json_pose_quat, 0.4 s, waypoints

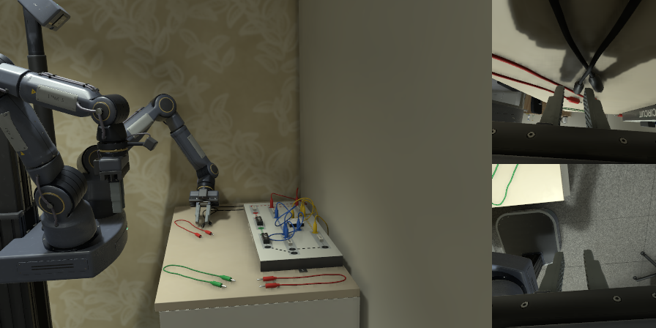R 248 -390 1066, 0 0 -100, 0 -100 0, 25. L 426 210 822, -13 -75 -64, 99 -17 0, 25. Base. Camera 463 -1474 1371, 8 98 -20, 100 -9 -3
{"right": {"position": [0.248, -0.390, 1.066], "rotation": [0.001, 1.000, -0.001, 0.001], "gripper": 0.025}, "left": {"position": [0.426, 0.210, 0.822], "rotation": [0.271, 0.692, 0.586, -0.323], "gripper": 0.025}, "base": [0.000, 0.000, 0.000]}

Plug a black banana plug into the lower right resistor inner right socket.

{"right": {"position": [0.247, -0.390, 1.066]}, "left": {"position": [0.426, 0.210, 0.814], "rotation": [0.271, 0.693, 0.586, -0.320]}}
